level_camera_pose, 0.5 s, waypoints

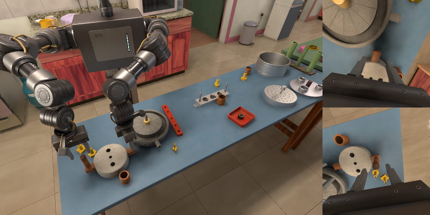R -338 607 396, 1 100 0, -89 1 -45, 53. L -159 665 486, 0 100 0, 44 0 -90, 56. Base. Camera 762, -2 68 73, 100 2 0
R415652349501600500411501455053 L460666372500600500544500410056 B500500500

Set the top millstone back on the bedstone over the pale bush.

R416651349500600500411500455053 L459671371500600500544500410056 B500500499
